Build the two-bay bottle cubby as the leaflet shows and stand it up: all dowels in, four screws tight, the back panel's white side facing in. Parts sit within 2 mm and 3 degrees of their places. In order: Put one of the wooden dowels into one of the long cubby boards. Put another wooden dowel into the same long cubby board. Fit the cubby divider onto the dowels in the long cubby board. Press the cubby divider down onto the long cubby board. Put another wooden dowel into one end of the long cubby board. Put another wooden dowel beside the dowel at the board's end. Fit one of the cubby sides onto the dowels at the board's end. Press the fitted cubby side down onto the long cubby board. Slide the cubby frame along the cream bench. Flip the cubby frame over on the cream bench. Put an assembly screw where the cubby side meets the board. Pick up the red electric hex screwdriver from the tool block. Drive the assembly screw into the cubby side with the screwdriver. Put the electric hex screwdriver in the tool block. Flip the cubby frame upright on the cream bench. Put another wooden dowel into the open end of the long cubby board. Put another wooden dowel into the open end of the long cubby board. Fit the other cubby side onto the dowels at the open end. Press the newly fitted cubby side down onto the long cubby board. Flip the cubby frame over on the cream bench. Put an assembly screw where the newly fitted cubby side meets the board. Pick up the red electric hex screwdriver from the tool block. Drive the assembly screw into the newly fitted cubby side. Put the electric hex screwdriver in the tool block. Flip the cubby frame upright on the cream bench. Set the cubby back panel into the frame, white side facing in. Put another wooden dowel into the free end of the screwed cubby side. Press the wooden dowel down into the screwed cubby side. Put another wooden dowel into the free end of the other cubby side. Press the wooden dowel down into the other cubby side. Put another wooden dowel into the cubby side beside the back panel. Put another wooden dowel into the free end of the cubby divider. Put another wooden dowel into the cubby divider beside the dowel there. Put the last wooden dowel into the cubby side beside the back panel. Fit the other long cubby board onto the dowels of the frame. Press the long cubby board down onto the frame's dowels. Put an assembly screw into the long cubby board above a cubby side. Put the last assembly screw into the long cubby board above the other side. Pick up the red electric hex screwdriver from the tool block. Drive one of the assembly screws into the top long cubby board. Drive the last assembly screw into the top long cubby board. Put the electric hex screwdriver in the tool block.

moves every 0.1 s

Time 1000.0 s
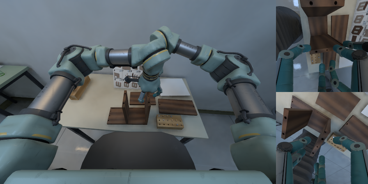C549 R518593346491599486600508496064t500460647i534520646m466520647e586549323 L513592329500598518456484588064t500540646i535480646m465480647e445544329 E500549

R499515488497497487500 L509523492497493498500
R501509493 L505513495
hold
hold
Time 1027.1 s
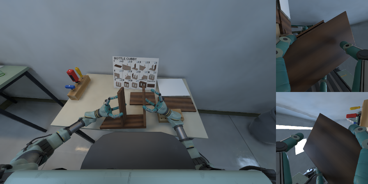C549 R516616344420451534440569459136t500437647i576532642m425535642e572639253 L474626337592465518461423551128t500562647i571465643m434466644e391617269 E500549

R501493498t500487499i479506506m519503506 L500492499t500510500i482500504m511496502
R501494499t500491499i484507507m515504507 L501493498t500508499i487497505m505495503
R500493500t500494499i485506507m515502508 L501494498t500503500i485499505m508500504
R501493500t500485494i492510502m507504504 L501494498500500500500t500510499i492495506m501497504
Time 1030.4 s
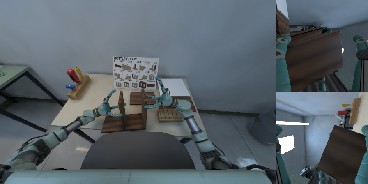C549 R518604344407475526465583457142t500399634i588550634m412551634e591631262 L473622337592465518461423551142t500588643i577456643m423456643e389615269 E500549

R530471503502494483500 L502499492505500501500
R530473502501495485500 L502500489506500501500m506501502
R526477501501496487500 L502500487508499501500
R522481501501497489500 L502501486508499501500
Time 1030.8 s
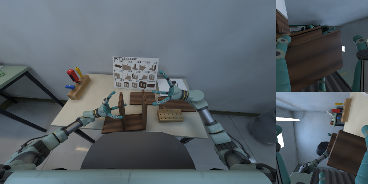C549 R527596345403492521483588456142t500399634i588550634m412551634e605620268 L473622334592465516462420547142t500588643i577456643m423455643e388615267 E500549

R514488500 L502501486509499501500m506502502
L502501486509500501500
L502501486509500501500
L501501487509500500500m507502503
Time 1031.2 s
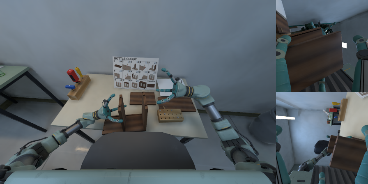C549 R530594345402497519489589457142t500399634i588550634m412551634e609616270 L474623330593465513462416539142t500588643i577456643m423455642e388616265 E500549

L501502487508500500500
R500498499 L502502488508499500500
L502501489507499501500m507504504
L502501491506499501500
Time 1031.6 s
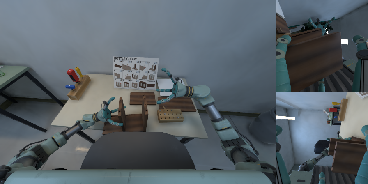C549 R530593345402497519489589457142t500399634i588550634m412551634e609616270 L474624326593464510463413532142t500588643i577456643m423454642e388617263 E500549

L502500492505500501500
L501500493504500500500i499499500m507505504
L501500494504500500500
L501501493503500500500
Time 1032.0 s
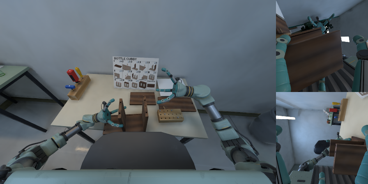C549 R530593345402497519489589457142t500399634i588550634m412551634e609616270 L474624324593464508463411527142t500588643i578456642m425457644e388617263 E500549

L502501494503500500500
L502501494m503501502
L501500495501500500500i495499502
Lm500499500
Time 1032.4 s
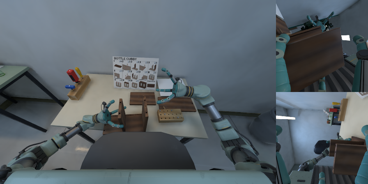C549 R530593345402497519489589457142t500399634i588550634m412551634e609616270 L474625323593464507463410524142t500588643i580456642m427459646e388617262 E500549

Li493499503
Lm499498499
Li493498503m498498499
Li493498503m498498499
